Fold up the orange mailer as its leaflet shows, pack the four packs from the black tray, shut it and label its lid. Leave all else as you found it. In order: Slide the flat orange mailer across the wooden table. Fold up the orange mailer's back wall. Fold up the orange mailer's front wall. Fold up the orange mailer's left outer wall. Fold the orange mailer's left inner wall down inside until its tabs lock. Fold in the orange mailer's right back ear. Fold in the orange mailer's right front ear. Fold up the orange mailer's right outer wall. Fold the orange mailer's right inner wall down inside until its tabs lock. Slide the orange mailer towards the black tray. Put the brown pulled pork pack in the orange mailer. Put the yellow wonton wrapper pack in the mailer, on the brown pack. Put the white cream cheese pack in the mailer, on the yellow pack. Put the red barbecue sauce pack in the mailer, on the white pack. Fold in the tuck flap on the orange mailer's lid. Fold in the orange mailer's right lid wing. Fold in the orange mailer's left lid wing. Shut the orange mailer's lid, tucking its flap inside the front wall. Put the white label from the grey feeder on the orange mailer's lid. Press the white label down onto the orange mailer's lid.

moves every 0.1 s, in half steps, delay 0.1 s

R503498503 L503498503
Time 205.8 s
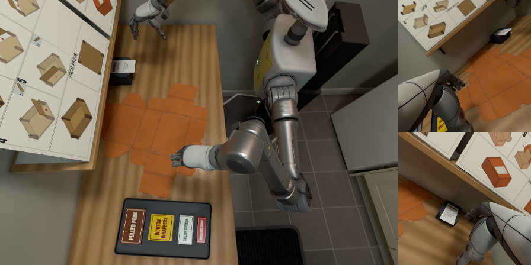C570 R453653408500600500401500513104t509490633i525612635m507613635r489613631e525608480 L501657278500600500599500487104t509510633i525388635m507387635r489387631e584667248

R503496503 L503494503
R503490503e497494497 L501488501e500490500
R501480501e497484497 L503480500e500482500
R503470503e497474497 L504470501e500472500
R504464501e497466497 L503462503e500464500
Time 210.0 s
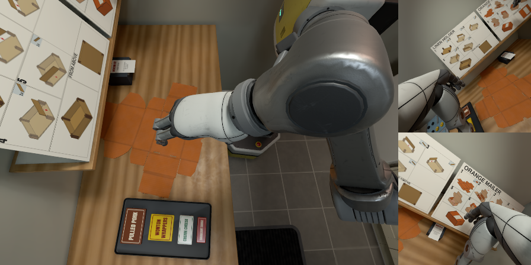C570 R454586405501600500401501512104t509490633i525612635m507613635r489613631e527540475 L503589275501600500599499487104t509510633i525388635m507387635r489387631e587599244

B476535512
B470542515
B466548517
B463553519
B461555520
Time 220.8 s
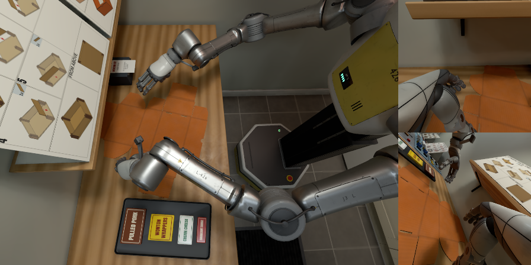C570 R456676363452588496439464429093t510497634i525605635m506607635r489607631e569657427 L447675285506585553592475529092t510503634i525395635m506393635r489393631e554630239

R504508499t500505501i500497500m500498500 L504522501t500495501i500503500m500502500r500505500
R504508499t501503500m500497500r500499500 L506526503t501497500m500503500r500502500
R503510500t501504500i500496500m500495500r500497500 L504528504t501496500i500504500m500505500r500503500
R503512500t501503500i500496500m500495500r500495500 L504530504i500505500m500505500r500505500
R503512500t501504500i500496500m500495500r500495500 L504532504t501496500m500505500r500505500
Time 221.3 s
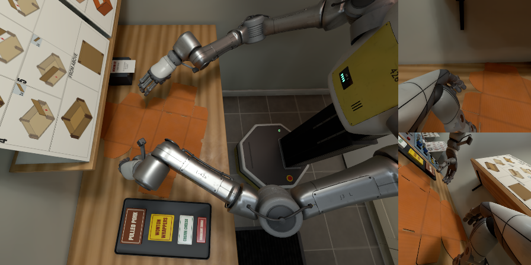C570 R456680363452588497439464430082t511503634i525600636m506601635r489600631e570659426 L447682285507585553592475529081t511497634i525400636m506399635r489400631e555634241

R504514499t501504500i500496500m500495500r500495500 L504534504500500503500t500499500i500499500m500501500
R504516499500500503500t501504500i500496500m500495500r500496500 L507542504t500495500i500502500m500501500
R503518500t501504500i500496500m500495500r500495500 L507548504t500499500i500501500m500501500r500501500
R503520500t501504500i500496500m500495500r500496500 L508548506t500498500i500501500
R504522499t501504500i500496500m500495500r500496500 L508542506t500496500i500502500m500503500
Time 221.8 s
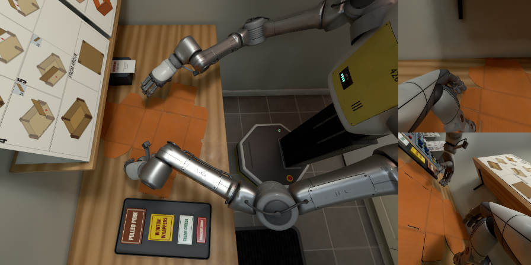C570 R456684363451587497439463430068t512509634i525594636m506593635r489592631e571661425 L448693286506585553593476529074t511493634i525403636m506403635r489404631e556639244

R504524499t501504500i500495500m500495500r500496500 L508526503t500501500i500499500m501500500
R504522499t501504500i500495500m500496500r500496500 Lt500496500i500502500m500501500
R504524499t500501500i501500500m501500500 Lt500502500i500501500m500501500
R504530499t500504500i500498500m500499500
R506546497t500501500
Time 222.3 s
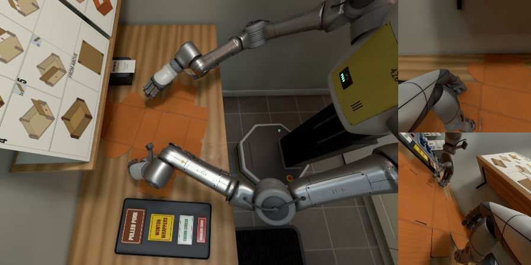C570 R457691363451587497439463430058t513514634i525589636m507588635r489587631e573664424 L448698287506585553593476529071t512491634i525405636m507405635r489404631e556641245

R507556493t500502500i500499500
R506540494t500504500i500498500m500498500
R503514497t500501500i500499500m500499500
Rt500499500
hold
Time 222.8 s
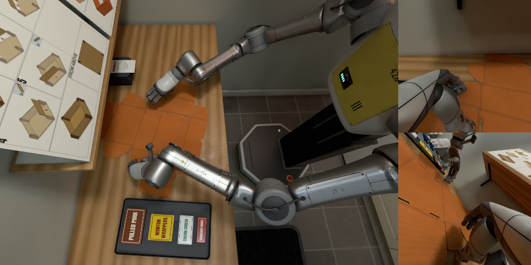C570 R457700362451587497439463430053t513517634i525586636m506586635r489586631e575667421 L448698287506585553593476529072t511493634i525405636m507405635r489404631e556641245

hold
hold
hold
L504498499
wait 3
R503510500 L504508501
R503520500 L506518503
R503520500 L506520503
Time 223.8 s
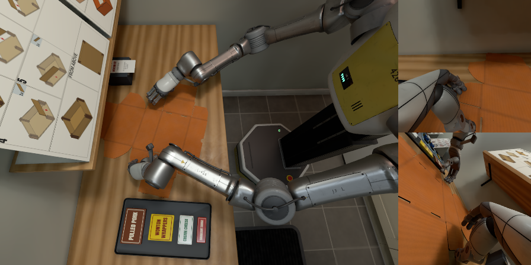C570 R457702362451587497439463430054t513516634i525586636m506586635r489586631e575667421 L448700287506585553593476529072t511493634i525405636m507405635r489405631e557641246

R504514499 L504512501
R504514499 L507512502
R506514497 L508510500r498499501
R511512495 L513510499
R519512493t499496501 L520510498
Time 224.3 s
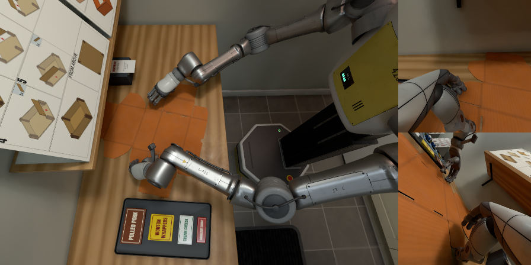C570 R458703362451587497439464429050t514519633i525586636m506586635r489586631e575668421 L449701287504585552593478529072t511493634i525405636m507405635r490404631e557642245

R524512493t499494501 L530510496e512510475
R530510494499500499500t499492501 L537510495503498494500
R538510497499498499500t498490501 L548510495503496494500r496504501
R542510501499496499500t498489501 L561510497503494494500r496505501
R547510502499494499500t498487501 L571510499503492494500
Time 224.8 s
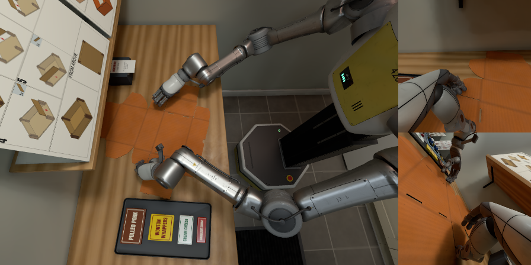C570 R466703361451587497441464428048t514522634i525586636m506586635r489586631e580671424 L458700286503586552592478531072t511493634i525405636m507405635r490403631e564647234

R549510502499492499500t498486501 L574510501503492494500r496504501
R551510504497492497500t498486500 L574510501503492494500
R548512504497492497500t498486500 L569510503503492494500r496502501
R545512504499492499500t498486500 L566510503503492494500e537520467
R545512504499494499500t498486500 L565512501503494494500r497501501
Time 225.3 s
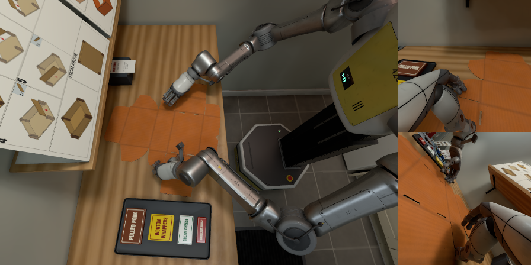C570 R477702361451587493446464424051t513518634i525586636m506586635r489586631e587671432 L475700286499586552590478538072t511493634i525405636m507405635r488406631e576655223

R547512502497494497500 L565512501503494494500
R547514502497494497500t498486500 L566512503504494496500r498500501
R547514502499494499500t498486500 L566512503504494496500
R547514502499494499500 L566512503503494494500
R547514502497494497500t498486500 L565512501503492494500r498501501
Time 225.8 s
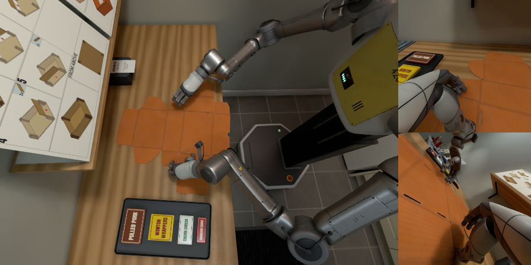C570 R488702361452587490451464421053t513516634i525586636m506586635r489586631e594672438 L491700287496585552588478543072t511493634i525405636m507405635r489405632e586660216

R548514501497494497500 L566512503503492494500e537516481
R548514501497494497500 L566512503503494494500
R548514501497494497500 L566512503503494494500
R547514500497494497500 L566512503503492494500
R545514501497494497500 L566510503503492494500
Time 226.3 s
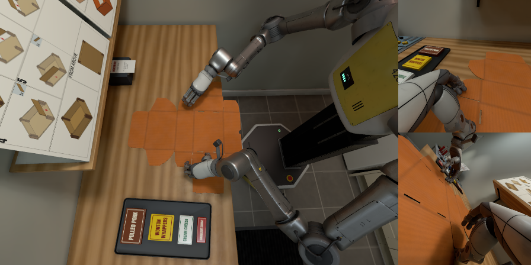C570 R499702361453587487456464418054t513515634i525586636m506586635r489586631e600671444 L506700287492585551585478549072t511493634i525405636m507405635r489404632e596665212

R545514501497494497500 L564510503503494494500
R542514501497494497500 L558510503503494494500r496501500e533510488
R528516501t498488499 L538510502
hold
hold
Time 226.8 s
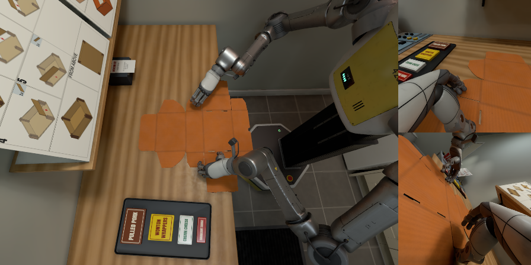C570 R506702361453587485460464416055t513514634i525586636m506586635r489586631e604670448 L517700287491585551583478552072t511493634i525405636m507405635r489404631e602667210

Rt498490500
R506512500t498490500 L506508500r498501501
R504500499 L501496496504500496500
R504488496499500496500t499494501i500499500r500501500 L493484490506500494500t500499500i500501500m500501500r499501500
R512482483507490487500t500497501i500501500m500501500 L476472478513496490500t500496500i500502500r500501500
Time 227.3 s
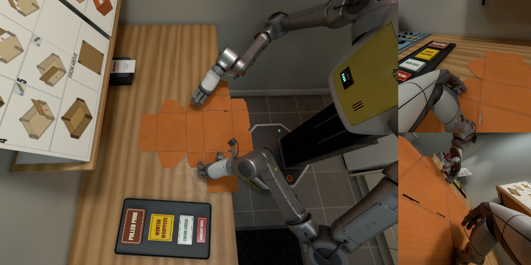C570 R507702361455588485459465416061t512509634i525586636m506586635r489587631e603669448 L516699286493585552582475551072t511493634i525405636m507405635r487405632e602666209

R525482468517476475500t501504500i500501500 L458466468523490486500t500495500m500501500
R536486457525466465500t501506500 L444472459531486481500t500501500i501500500r501500500
R543490450528462460500t500501500i500499500e387412489 L437478455540482475500t500502500
R553490443525464462500t500503500i500497500m500499500 L436482456546478473500
R563490436520470469500t500501500i500500499m501500500 L439484462549476470500
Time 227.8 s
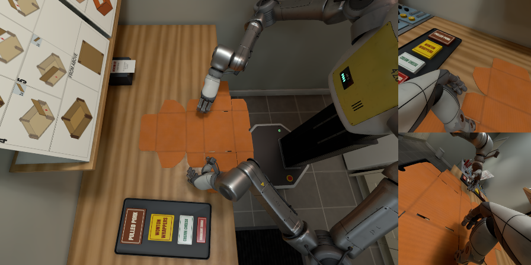C570 R517700350484599496478493403057t512513634i525585636m506586635r489587631e580651448 L502692277499566575568445549069t512492634i525406636m507406635r489406631e597660207

R578496428513482482500t500505500i500499500m500499500 L452492476546476467500i499500500
R589502420504492496500t500501500i500502500m500501500 L468500489543476464500
R594506416501498504500 L479506498540478461500
R589506420500500508500 L484508501536482460500
R568508438498500507500 L490508501526488467500
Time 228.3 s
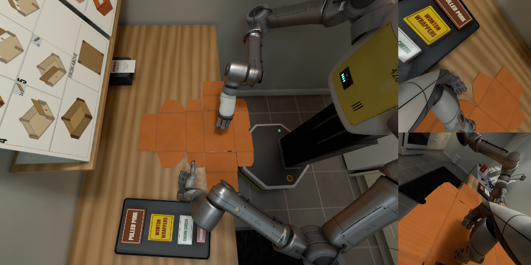C570 R539700330488599501486500401056t513515634i525586635m507587635r489587631e577660436 L492691275498532595534411530070t512492634i524406636m507406635r489406631e590659212

R543512461498500507500 L494506503516492476500
R523524481498498510500
R516534490500498514500
R510530496500500514500 L503498503
R507520499500500511500 L501498510500500500500
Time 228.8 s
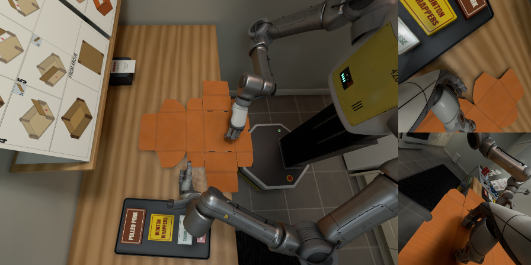C570 R545706324478598500486497401055t513515634i524586635m506587635r489587631e583669431 L491692275498525597524406525070t512492634i524406636m507406635r489406631e588659213

R504512501 L501500533
L499500559
L498498582
L500498589
R499502504i501502501m501502502 L501498582
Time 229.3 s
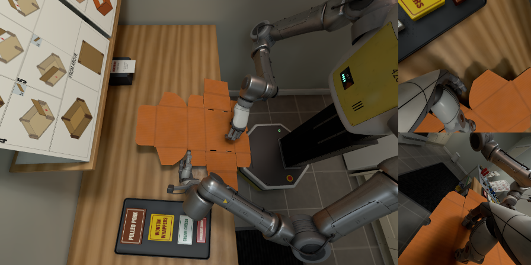C570 R545707323475597500486496401055t513515634i525586635m506586634r489587631e585670431 L491692291498525597523406524070t512492634i524406636m507406635r489406631e584662220

R496494507 L500498564
R486476511 L501498535
R476458515501500501500
R463456519500500506500i499499500
R454470522500500511500i499499499m500499499 L503498500
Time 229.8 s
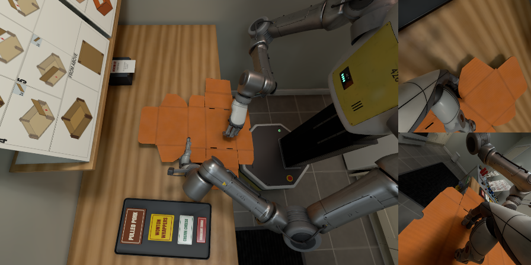C570 R540700326474596500486496401057t513515634i525588636m507588636r489587631e581665433 L491692299498524597523406524070t512492634i524406636m507406635r489406631e583663224

R450494520500500517500
R453514517501498518500
R470528512500500514500
R489532505
R501534501500500503500
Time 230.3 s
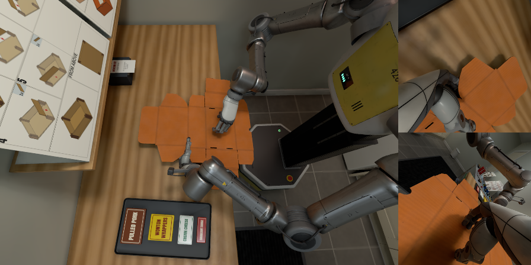C570 R530703330463593500487494401056t513515634i524587635m507587635r489587631e582665435 L491692300498524597523406524070t512492634i524406635m507406635r489405631e583663225

R501532501
R503528503t500501500i501500501
R503526503 Li501501500r500502500
Lm500502500
Rt500503500i502501501 Li501502500r500503500
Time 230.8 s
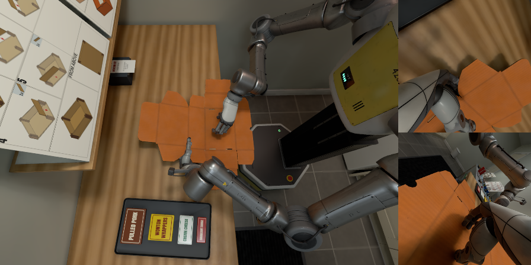C570 R530704329461592499488494401057t512513634i524585635m507587635r489587631e583666435 L491692299498524597524406524070t512492634i525406635m507405635r489404631e582663225

L501498501499500501500t500499500i500501500m500501500r500501500
Ri503502501 L505496511497504506500
Rt501504500 L511492520496508510500t500496500i499503500
L518490522494514514500t500496500m500502500r500501500
L525488520494516520500t500497500i500503500r500501500
R504526504503500500500t501505500i503503501 L535482516495518530500t500499500e523508478
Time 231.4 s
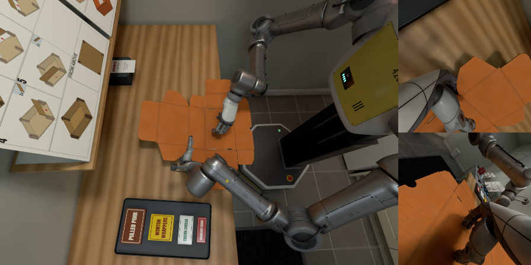C570 R529704329461592499488494401057t512513634i524585635m507587635r489587631e583666435 L493691302502528596533409526067t512488634i524406635m507405635r489403631e584664224

R504526504503502503500 L544476514498518538500e540514470
R506526503503502509500t501506500i504503501 L551478509499520545500
R508526503503502514500i504503500 L554480507500520550500
R510528502502502520500 L554486507500520550500
R510528502502502523500i503503500 L552490505502522548500
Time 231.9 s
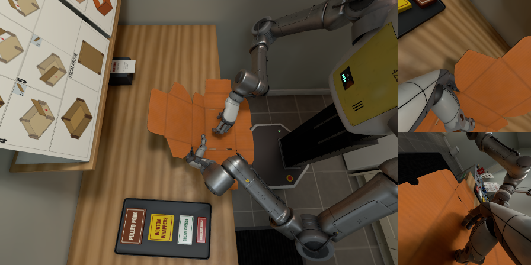C570 R530704330452588499488492401056t513514634i525587635m507587635r489587631e589671435 L505686303506534594568430520066t512488634i525407635m507405635r489403631e598669216

R511528503504502524500i503503501 L551496504502522548500
R511528503502502523500t501506500 L550500500502522551500
R510528502501502521500 L548506498502524551500r500501500
R508526500501502518500i504502501 L547510500503524550500
R507526502501504513500 L548516498503518538500
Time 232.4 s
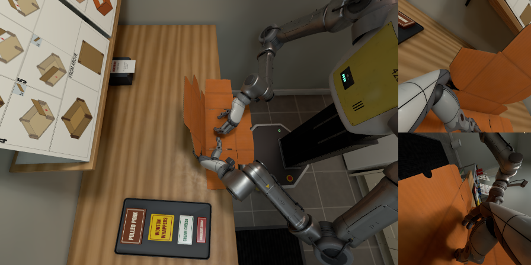C570 R531704330433574499489489401055t513515634i524587635m507587635r489587631e601679433 L517686303509537592595468503065t512488634i525407635m507405635r489403631e613672209

R506526500503504509500 L554518498502512526500
Rt501504500 L552520500501506513500
L544520499t500497500i500503500m500504500r499502501
L531518501t500497500r499502501
L513512499t500497500i500503500m500503500r499502501
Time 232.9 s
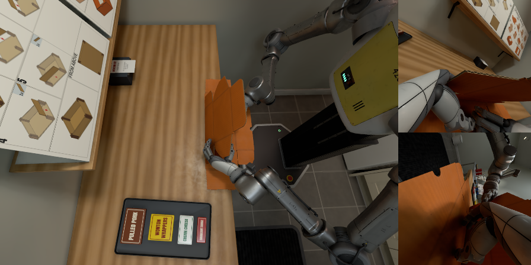C570 R531705330428569500489489401055t513516634i524587636m507587635r489587631e605681432 L528690302509538592599485496062t512486634i525410635m507407636r490399631e624673207

Ri505502500 L482502495500498489500t500497500i500502500m500503500r498501500
L455496488499496482500t500498500i500502500m500503500
L444494479498494483500t500497500i500502500m500503500
Rt501503500 L447498468496494487500i500502500m499503500r500501500
R501524501501500496500 L457512452494494497500i500502500m499504499r500502500
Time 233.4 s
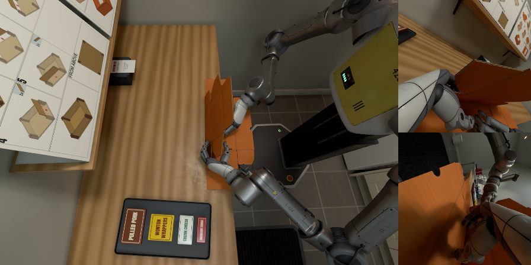C570 R531705330428569500489489401055t513516634i524587635m507587635r489587631e605681432 L520690299510537592597476499055t513483634i525413635m507410636r489399631e616670206

L473518451494496503500t500498499i500502500
Ri505501501 L489512471i500503500m500503500
Lt500498500r500502500
Li500503500m500502500
R500500500500500500500i506502501 Lt500498500
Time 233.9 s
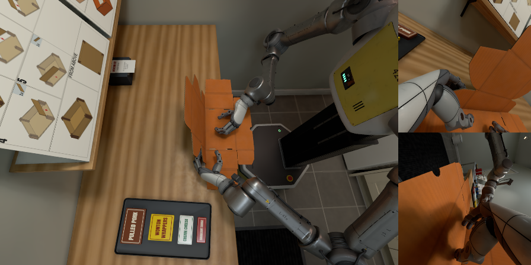C570 R531705330428569500489488401055t513515634i524586635m507587635r489587631e605681432 L515693291508540591597476502049t514480634i525415635m506414635r489402631e615668204

R500500500 Lt500498500i500503500m500502500r500501500
Rt500500499 Lt500498500i500503500
Rt500497500i503502500 Li500503500m500502500r500501500
Lt500498500i499504500r500501500
Lt499505500i500499500m500499500r500511500
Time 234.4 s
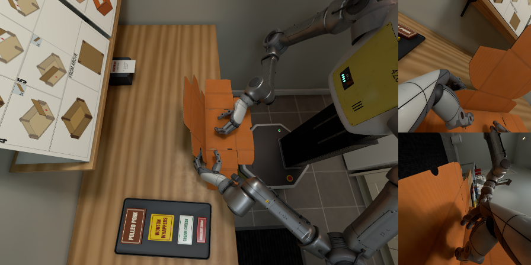C570 R531704329427569499489488401054t513516634i528586636m507587635r489587631e605681432 L515693291508540591597476502045t514478634i525417636m506417635r489404631e615668204

R503510503503500497500 L503500497i500498500
R503524503504500496500i502502500 L509502483
R503534503507500493500 L520502475499500501500
R503532503i501502500 L541494480
L554490498
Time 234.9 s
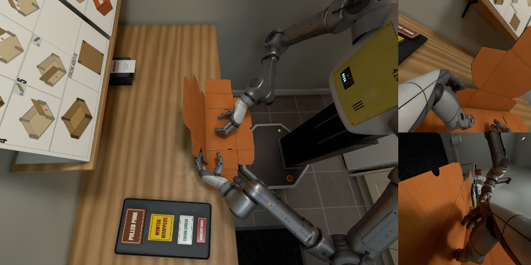C570 R531705329428569499490488401055t513515634i525586635m507587635r489587631e604681432 L518693288507540591597476503052t513482634i525413636m506415635r489414631e620666201

R501530504 L549488522i499502499
L535486542i499503499
R500530506503504494500 L513484554
R500530506503504492500i505502501 L496486559t500501500i501503500
R497528506503504483500 L483490552
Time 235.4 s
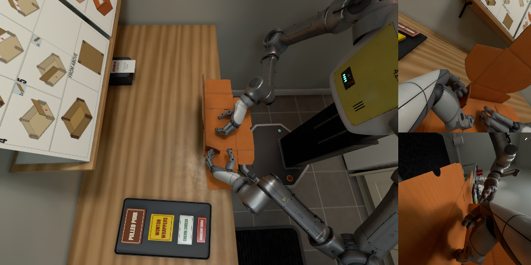C570 R531705329428569500490490401056t513515634i524586635m507587635r489587631e603680432 L527689295507541591597476503052t513482634i524414635m506415635r489414631e623672206

R494528506503504472500 L487500527500500506500t500501500m500499500r500499500
R493526504502504462500i505502501 L516512471501494521500t500501500
R490528504502504456500i505502501 L554520429501490535500t500502500i500498500m500498500
R490528504504504452500i505502501 L585522430501490544500i500498501m500499500
R490530504504504452500i505502501 L600518457499490548500t500502500i500497500m500499500r500499500
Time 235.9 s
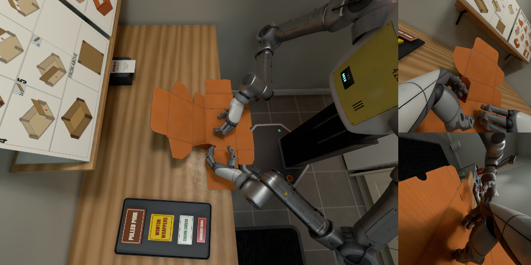C570 R530704329448586500487492401056t513515634i524586635m507587635r489587631e589671434 L532691291496541591600494507053t513484634i525415635m506414635r489413631e641674205

R491530505505504453500 L615516484498492552500i500498500m500499500
R490532507504504455500 L624512505496494557500t500502500i500498500m500498500r500498500
R491532505505502453500i505503501 L623510518495496558500
R491532505505502453500 L610520525495496558500i500498500r500498500
R494532506505500459500 L584544533492496558500t500501500i500499500m500499500
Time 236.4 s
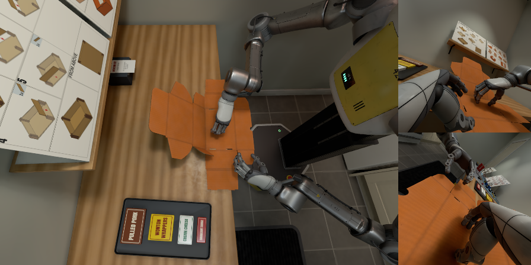C570 R529704329486599500483497402056t513515634i526586635m507587635r489587631e574659433 L561695289471538588590542512058t513486634i525412635m506412635r489411631e675672209

R497532506505500468500i503503501 L559558538492494552500
R501530504506498480500 L527546540494496534500
R504530504504498490500t500501501 L492526538497500514500
R506530506i502504501 L450512534
L432506527
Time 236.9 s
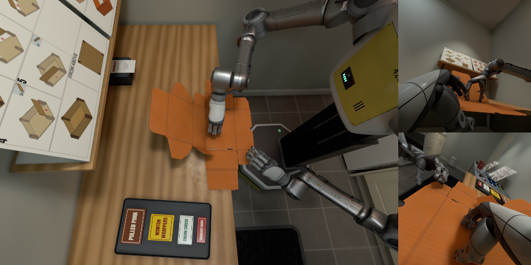C570 R528705329505600499482500402055t513515634i527586636m507587634r489587631e570655431 L568705299456531585572568512060t512487634i525411635m506411635r489411631e674679218

R507530504i501504501m499500502 L453502515500500500500
Rt500501500 L483500505
Ri500504501
Rm499501502
Ri500505500
